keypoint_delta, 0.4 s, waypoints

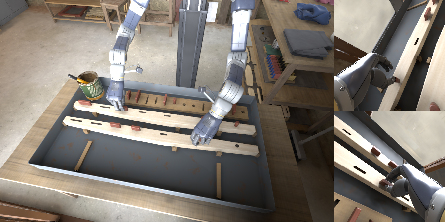R -229 664 521, -1 100 -5, -17 -5 -98, 6, tips 14 38 124, 24 58 125, 7 58 125, -10 43 56, -22 42 51. L 131 646 333, 0 100 -5, 71 4 70, 20, tips 16 -31 123, 24 -66 125, 6 -66 125, -10 -40 65, -21 -39 59. Base. Camera 744, -1 80 59, 100 1 0

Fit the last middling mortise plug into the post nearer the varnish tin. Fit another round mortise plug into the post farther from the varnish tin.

R502506500499499500501501508t500499500i500501500m500501500r500500501l501500501 L501508499511500511493500493t497511502i500499500m500499500r500500501l501500500 B501500500
